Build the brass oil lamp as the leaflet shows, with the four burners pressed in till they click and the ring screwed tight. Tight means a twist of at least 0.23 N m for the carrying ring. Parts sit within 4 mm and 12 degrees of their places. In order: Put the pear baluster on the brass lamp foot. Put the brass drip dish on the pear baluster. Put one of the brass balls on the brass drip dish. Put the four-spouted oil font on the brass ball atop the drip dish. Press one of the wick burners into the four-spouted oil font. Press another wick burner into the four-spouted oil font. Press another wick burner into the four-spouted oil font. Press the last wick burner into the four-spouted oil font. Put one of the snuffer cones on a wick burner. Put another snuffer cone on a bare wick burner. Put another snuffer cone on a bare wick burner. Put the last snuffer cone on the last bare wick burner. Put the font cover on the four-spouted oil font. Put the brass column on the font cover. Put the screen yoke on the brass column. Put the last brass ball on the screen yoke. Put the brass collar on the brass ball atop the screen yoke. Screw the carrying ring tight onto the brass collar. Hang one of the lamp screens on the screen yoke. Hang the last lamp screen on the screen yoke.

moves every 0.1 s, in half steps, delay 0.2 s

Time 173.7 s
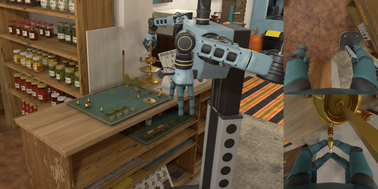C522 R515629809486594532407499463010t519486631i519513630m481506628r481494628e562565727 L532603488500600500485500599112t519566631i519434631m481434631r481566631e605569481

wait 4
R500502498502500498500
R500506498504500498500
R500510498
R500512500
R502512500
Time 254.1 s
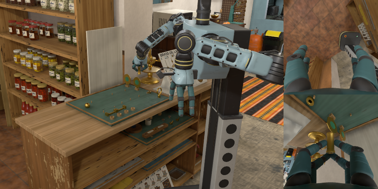C522 R497638728493575566401499490014t518484630i519515631m481505628r481494628e563565727 L532603487500600500485500599112t519566631i519434631m481434631r481566631e605569481

R527404600502510500500
R529406600502510502500
R530408602502510502500
R532412604502508500500
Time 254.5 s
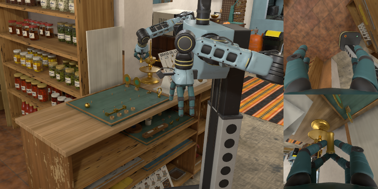C522 R501622744497575566400500497014t518484630i519515631m481505628r481494628e576563724 L532603487500600500485500599112t519566631i519434631m481434631r481566631e605569481

R532414606502508500500
R534416608502506500500e529496488
R536420610502506500500e518502493
R536424612502506500500
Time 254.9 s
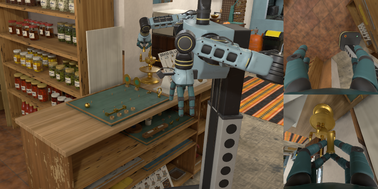C522 R505610759500575567400499501014t518484630i519515631m481505628r481494628e581562722 L532604487500600500485500599112t519566631i519434631m481434631r481566631e605569481

R538432614
R538444606502504502500
R537462594502504502500
R531484568
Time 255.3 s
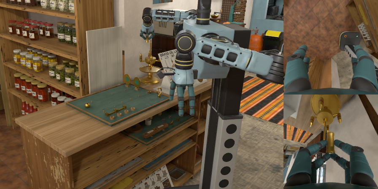C522 R512596779502575566400499504014t518484630i519515631m481505628r481494628e583561721 L532603487500600500485500599112t519566631i519434631m481434631r481566631e605569481

R525500542502502500500
R516508521
hold
hold
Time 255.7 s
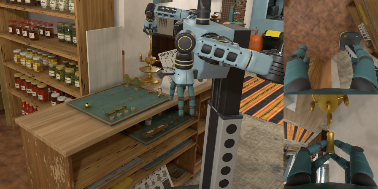C522 R516594790503575566400499506014t518484630i519515631m481505628r481494628e583561721 L532603488500600500485500599112t519566631i519434631m481434631r481566631e605569481

hold
hold
hold
R500498498
